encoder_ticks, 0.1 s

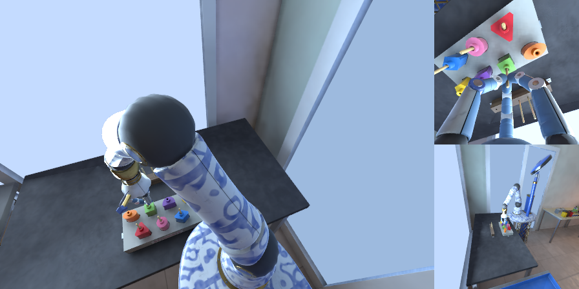R joints -39 25 -8 117 9 40 0, 394 223 150, -3 3 -100, 91 42 -2, 0, tips 0 -7 146, 9 5 146, -6 4 146. Torso joints 581. Base. Camera 9 116 802, 59 -30 -75, -45 -89 0
1608,2332,1962,3375,2147,2498,2053,0,0,-7,146,9,5,146,-6,4,146,581,0,0,2048

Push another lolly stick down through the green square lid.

1614,2360,1968,3382,2155,2461,2046,0,0,-1,143,-3,-2,140,5,-1,140,581,0,0,2048
